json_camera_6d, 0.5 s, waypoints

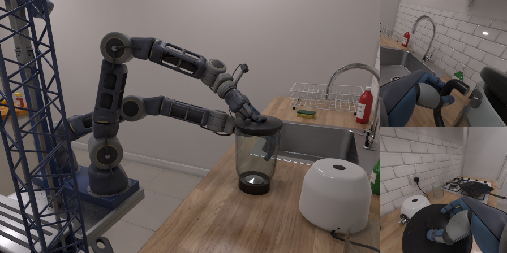R 205 -29 843, 74 66 9, -20 34 -92, 30, tips 13 10 105, 14 67 105, 5 38 53, -8 36 47. L 289 44 946, 50 51 -71, -86 18 -48, 6, tips 12 -28 105, 17 -46 105, 3 -48 105, -11 -51 102. Camera 491, -2 -95 -32
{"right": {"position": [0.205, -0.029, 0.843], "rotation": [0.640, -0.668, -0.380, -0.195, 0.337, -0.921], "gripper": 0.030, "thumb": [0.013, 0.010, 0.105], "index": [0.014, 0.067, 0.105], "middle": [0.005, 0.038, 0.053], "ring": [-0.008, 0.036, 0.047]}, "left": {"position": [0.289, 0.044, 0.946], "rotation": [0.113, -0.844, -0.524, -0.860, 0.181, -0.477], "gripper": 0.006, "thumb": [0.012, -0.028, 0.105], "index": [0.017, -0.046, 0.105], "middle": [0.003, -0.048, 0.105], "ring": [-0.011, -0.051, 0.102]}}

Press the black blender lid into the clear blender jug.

{"right": {"position": [0.204, -0.016, 0.848], "rotation": [0.645, -0.663, -0.379, -0.197, 0.335, -0.921], "gripper": 0.014, "thumb": [0.017, 0.047, 0.094], "index": [0.017, 0.031, 0.092], "middle": [0.005, 0.038, 0.054], "ring": [-0.008, 0.036, 0.047]}, "left": {"position": [0.289, 0.044, 0.946], "rotation": [0.114, -0.844, -0.524, -0.860, 0.180, -0.478], "gripper": 0.000, "thumb": [0.012, -0.036, 0.102], "index": [0.017, -0.042, 0.103], "middle": [0.003, -0.044, 0.104], "ring": [-0.011, -0.050, 0.102]}}
